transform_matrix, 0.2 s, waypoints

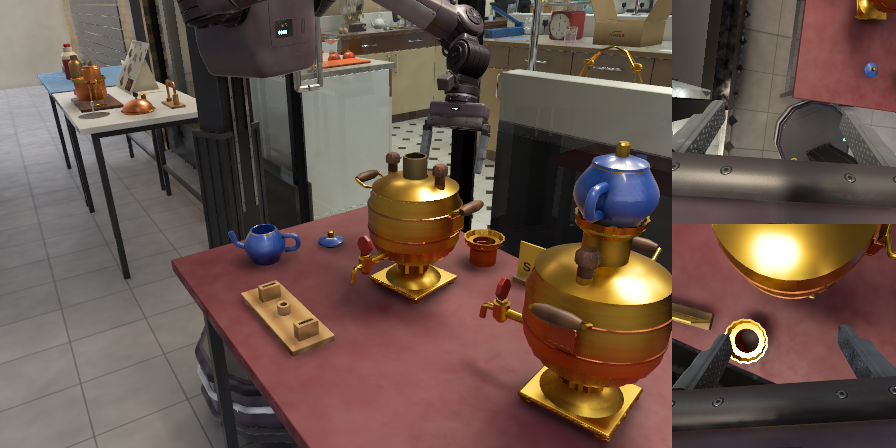R 588 -118 207, 1 -38 -93, -100 -1 0, 101. L 342 262 462, 33 -28 -90, -42 -90 13, 110. Base. Camera 932 -1118 540, -48 78 -40, 86 51 -4
right matrix: 0.008 -1.000 0.007 0.588 -0.927 -0.010 -0.375 -0.118 0.375 -0.004 -0.927 0.207; gripper: 0.101
left matrix: 0.845 -0.418 0.332 0.342 -0.335 -0.900 -0.280 0.262 0.416 0.125 -0.901 0.462; gripper: 0.110
base: 0.000 0.000 0.000

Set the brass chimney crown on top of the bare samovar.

right matrix: 0.150 -0.986 0.071 0.593 -0.900 -0.166 -0.402 -0.106 0.408 -0.004 -0.913 0.187
left matrix: 0.846 -0.418 0.332 0.343 -0.335 -0.900 -0.279 0.262 0.415 0.125 -0.901 0.462
